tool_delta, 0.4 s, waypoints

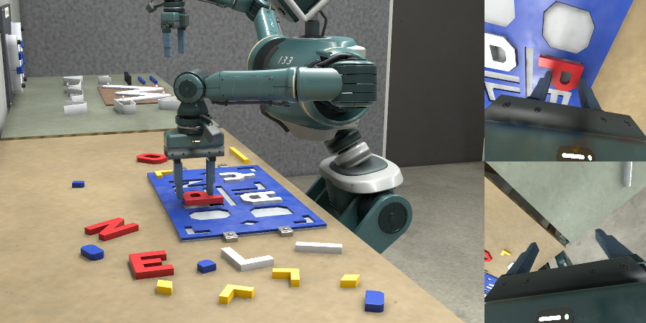R -212 192 2153, 0 100 0, 25 0 97, 110. L -95 389 1290, 0 100 1, -96 0 -26, 50. Base. Camera 422, 0 25 97, 100 0 0

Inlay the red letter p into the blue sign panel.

R500500500 L501499504500500500494 B500500500
